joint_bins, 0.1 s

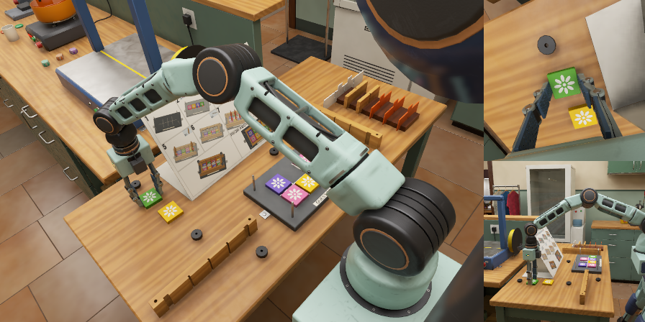R joints -1 63 24 64 -25 58 31, 654 139 27, 0 0 -100, -10 -100 0, 52. Torso joints 411. Base. Camera -51 341 774, 56 -44 -70, -69 -72 -10

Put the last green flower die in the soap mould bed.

128 126 128 129 129 129 128 87 128 128 128 128
